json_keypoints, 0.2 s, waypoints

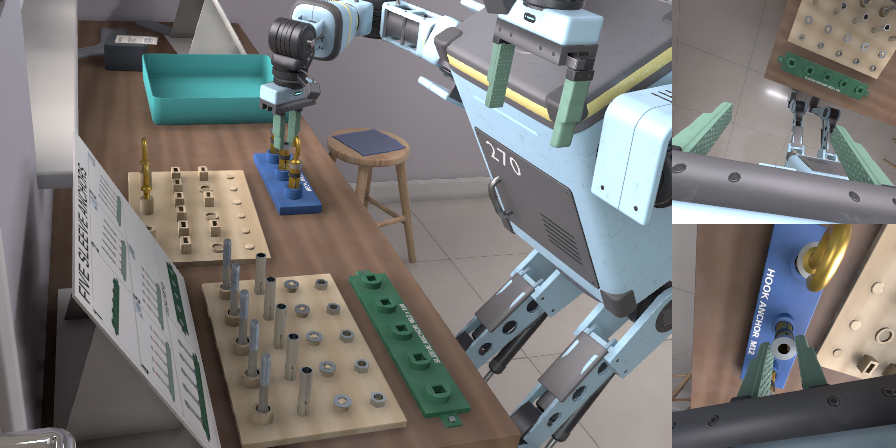R 363 -425 102, 0 0 -100, 92 38 0, 26. L 368 278 419, 0 0 -100, 0 -100 0, 110. Base. Camera 907 907 689, -40 -79 -47, -91 41 9
{"right": {"points": [362.7, -425.2, 221.9, 341.3, -434.3, 101.9, 384.1, -416.6, 101.9]}, "left": {"points": [367.5, 278.1, 538.7, 367.6, 213.1, 418.7, 367.4, 343.1, 418.8]}, "base": [0.0, 0.0, 0.000]}

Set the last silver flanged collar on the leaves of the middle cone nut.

{"right": {"points": [362.7, -425.2, 218.5, 353.5, -429.3, 98.6, 372.0, -421.7, 98.5]}, "base": [-0.1, 0.0, 0.000]}
